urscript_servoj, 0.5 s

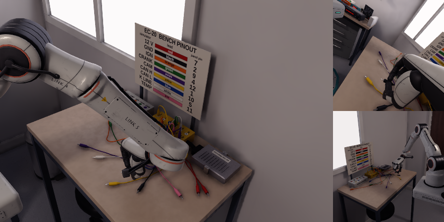R joints 43 42 96 -110 -90 69, 505 -205 57, 2 21 -98, 31 93 20, 0, tips 25 59 154, 25 84 155, 9 64 90, -14 61 80, -31 59 72. Torso joints 582. Base. Camera 54 -709 778, 64 52 -57, 66 -75 6
servoj([0.7484, 0.7264, 1.6720, -1.9161, -1.5682, 1.1970])
rq_move(255)
set_thumb([0.025, 0.059, 0.154])
set_index([0.025, 0.084, 0.155])
set_middle([0.009, 0.064, 0.090])
set_ring([-0.014, 0.061, 0.080])
set_little([-0.031, 0.059, 0.072])
set_torso([0.582])
set_base([0.000, 0.000, 0.0000])

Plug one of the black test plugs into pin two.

servoj([0.8104, 0.5694, 2.0259, -1.3693, -1.4195, 0.6528])
set_thumb([0.028, 0.082, 0.139])
set_index([0.030, 0.062, 0.142])
set_middle([0.009, 0.064, 0.089])
set_ring([-0.014, 0.060, 0.080])
set_base([0.000, 0.000, -0.0002])
